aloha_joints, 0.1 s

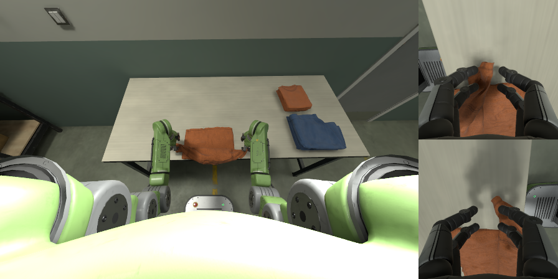R joints 6 -8 20 85 147 106 -36, 475 -234 55, 16 0 -99, -99 5 -16, 36, tips 19 -26 147, 18 26 147, -18 26 147, -18 -26 147. L joints 4 3 0 96 146 108 -42, 481 219 55, 17 -1 -99, 98 -5 17, 36, tips 18 26 147, 18 -26 147, -18 -26 147, -18 26 147. Torso joints 840. Base. Head 0 63. Camera 95 0 867, 45 0 -89, 0 -100 0
[0.065, 0.050, -0.005, 1.679, 2.555, 1.892, -0.725, 0.28, 0.018, 0.026, 0.147, 0.018, -0.026, 0.147, -0.018, -0.026, 0.147, -0.018, 0.026, 0.147, 0.100, -0.134, 0.341, 1.484, 2.571, 1.847, -0.632, 0.28, 0.019, -0.026, 0.147, 0.018, 0.026, 0.147, -0.018, 0.026, 0.147, -0.018, -0.026, 0.147, 0.840, 0.000, 0.000, 0.000, -0.001, 1.098]

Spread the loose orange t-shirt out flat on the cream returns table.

[0.069, 0.089, 0.035, 1.660, 2.458, 2.068, -0.882, 0.31, 0.018, 0.028, 0.147, 0.018, -0.028, 0.147, -0.018, -0.028, 0.147, -0.018, 0.027, 0.147, 0.104, -0.099, 0.390, 1.455, 2.482, 2.013, -0.657, 0.30, 0.019, -0.026, 0.147, 0.018, 0.028, 0.147, -0.018, 0.027, 0.147, -0.018, -0.028, 0.147, 0.840, 0.000, 0.000, 0.000, -0.001, 1.098]
